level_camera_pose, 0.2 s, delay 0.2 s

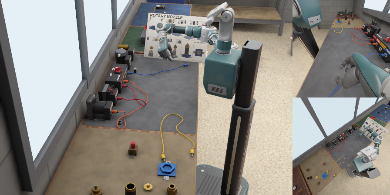R 173 1028 2203, 54 82 -17, -40 7 -92, 16, tips 15 25 124, 15 69 125, 7 44 74, -10 40 66, -21 39 59. Base. Camera 1128, 0 52 86, 100 0 0
R543757801554582483460507408016t500500500i500500500m500500500r500500500l500500500 B500500500

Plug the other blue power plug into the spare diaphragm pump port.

R552760809553584513513506401016r500500499
